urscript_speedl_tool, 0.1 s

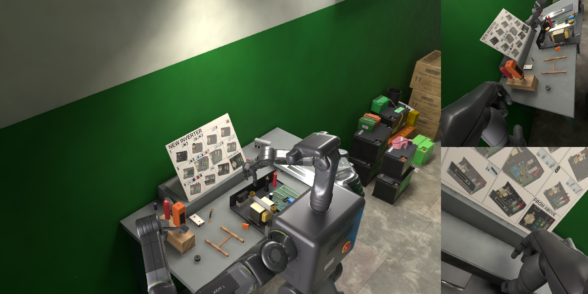R 134 1299 1567, 2 100 -2, -59 3 81, 32, tips 12 7 125, 15 64 125, 6 44 74, -10 40 66, -22 39 59. L -202 1101 977, 0 100 0, -1 0 -100, 27, tips 16 -18 107, 16 -76 107, 6 -43 74, -10 -40 66, -21 -39 60. Base. Camera 1375, 0 57 82, 100 1 0

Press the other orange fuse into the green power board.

speedl(in_tool([-0.003, -0.027, 0.004, 0.00, 0.00, 0.00]), a=5) # right
rq_move(255) # right
set_thumb([0.000, 0.000, 0.000]) # right
set_index([0.000, 0.000, 0.000]) # right
set_middle([0.000, 0.000, 0.000]) # right
set_ring([0.000, 0.000, 0.000]) # right
set_little([0.000, 0.000, 0.000]) # right
speedl(in_tool([0.000, 0.000, 0.000, 0.00, 0.00, 0.00]), a=5) # left
rq_move(184) # left
set_thumb([0.000, 0.000, 0.000]) # left
set_index([0.000, 0.000, 0.000]) # left
set_middle([0.000, 0.000, 0.000]) # left
set_ring([0.000, 0.000, 0.000]) # left
set_little([0.000, 0.000, 0.000]) # left
set_base([0.000, 0.000, 0.00])
